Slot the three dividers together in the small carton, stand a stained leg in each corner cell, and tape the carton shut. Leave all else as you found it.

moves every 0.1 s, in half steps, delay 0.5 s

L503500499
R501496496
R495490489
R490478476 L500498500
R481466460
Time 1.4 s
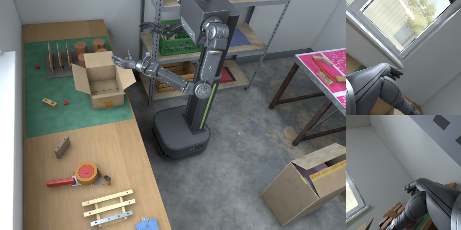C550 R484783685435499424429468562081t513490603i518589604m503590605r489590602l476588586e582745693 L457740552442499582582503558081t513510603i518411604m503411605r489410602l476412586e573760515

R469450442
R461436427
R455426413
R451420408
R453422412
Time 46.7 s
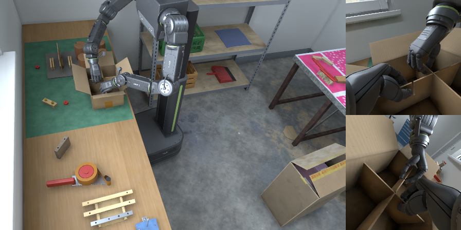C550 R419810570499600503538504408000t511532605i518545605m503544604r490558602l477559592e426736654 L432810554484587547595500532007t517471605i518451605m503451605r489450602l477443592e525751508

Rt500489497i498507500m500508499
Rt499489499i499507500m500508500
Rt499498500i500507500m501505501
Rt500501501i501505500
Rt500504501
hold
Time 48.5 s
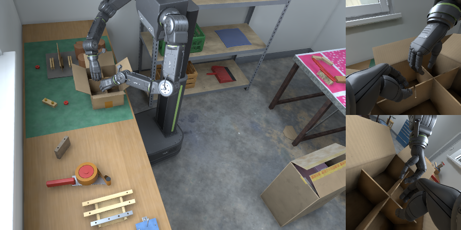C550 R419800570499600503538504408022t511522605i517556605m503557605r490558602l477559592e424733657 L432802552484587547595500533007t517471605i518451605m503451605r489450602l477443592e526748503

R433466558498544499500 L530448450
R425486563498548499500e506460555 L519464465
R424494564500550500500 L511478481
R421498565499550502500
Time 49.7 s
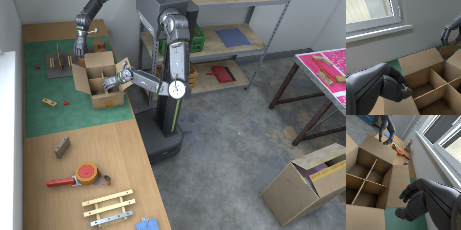C550 R392778591501600502480502402022t511522605i517556605m503557605r490558602l477559592e424715679 L442781533484587547594500533007t517471605i518451605m503451605r489450602l477443592e537733484

R424500564501550503500
R425500563501550503500
R425502563500550500500
R425502563499550502500
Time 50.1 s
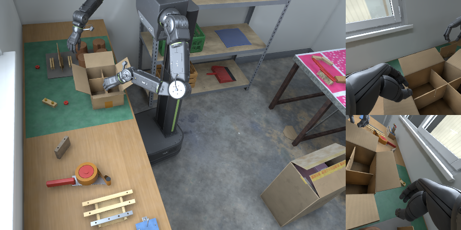C550 R380779601501600501455501411022t511522605i517556605m503557605r490558602l477559592e425712683 L442781533483587547594500534007t517471605i518451605m503451605r489450602l477443592e537733484

R424500564499550502500
R424500564501550503500
R423508566501550503500
R421516565501548503500
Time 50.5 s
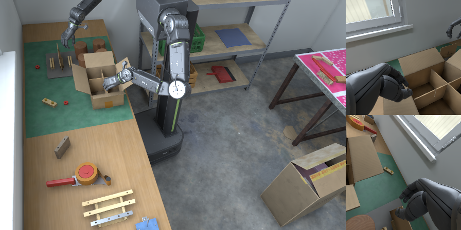C550 R368779611501600501432501427022t511522605i517556605m503557605r490558602l477559592e426711684 L442781533483587547594500534007t517471605i518451605m503451605r489450602l477443592e537733484

R423538563499542502500
R428556559500532500500
R440572551500522500500
R454576539502512501500
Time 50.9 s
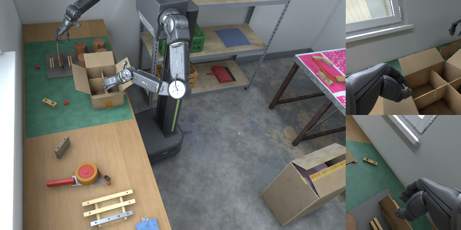C550 R355780621500600500415501448022t511522605i517556605m503557605r490558602l477559592e426712683 L442781533483587547594500534007t517471605i518451605m503451605r489450602l477443592e537733484

R469566527
R481548516
R492528509
R498514503
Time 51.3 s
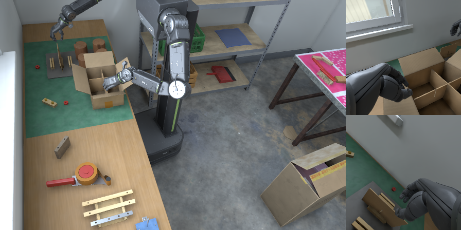C550 R342789632501600499406501466022t511522605i517556605m503557605r490558602l477559592e424717677 L442781533483587547594500534007t517471605i518451605m503451605r489450602l477443592e537733484

hold
hold
hold
hold
